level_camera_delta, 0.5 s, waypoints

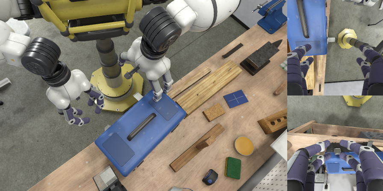R -228 813 258, 18 97 -18, 72 0 70, 35, tips 29 -31 234, 29 30 235, -29 30 234, -29 -30 234. L 12 735 388, -11 99 11, -69 -16 71, 188, tips 29 108 235, 29 -106 235, -29 -106 235, -29 106 235. Camera 1033, 2 93 38, 100 -2 0

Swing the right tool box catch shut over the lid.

R492481500501500501609t500441500i500560500m500560500r500439500 L500499500500500499514t500509500i500490500m500489499r500511500
